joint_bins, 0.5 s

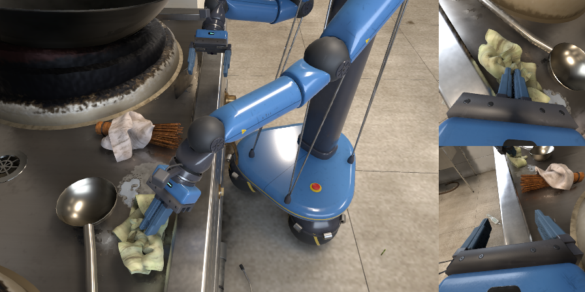R joints 18 -27 132 51 -72 120, 403 -149 838, 66 56 -50, 65 -76 0, 94. L joints -7 41 46 -6 -42 -165, 812 141 782, 70 -2 -71, 5 -100 8, 8. Torso joints 581. Camera 944 500 1379, -47 -52 -71, -74 67 0

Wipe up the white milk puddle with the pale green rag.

128 128 128 128 128 128 255 130 135 115 127 133 129 14 128
